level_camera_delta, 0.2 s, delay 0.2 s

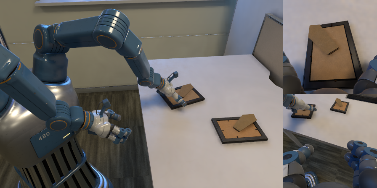R -79 567 546, 78 53 33, 39 0 -92, 66, tips 0 -45 116, 15 44 118, -15 43 118. L 167 665 870, 69 64 33, 36 9 -93, 115, tips 0 92 100, 15 -90 104, -15 -90 103. Camera 712, 0 61 79, 100 1 0

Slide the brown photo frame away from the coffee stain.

R500500500500500500501t500500500i500500500m500500500 L501524502500500500500t500500500i500499499m500499499
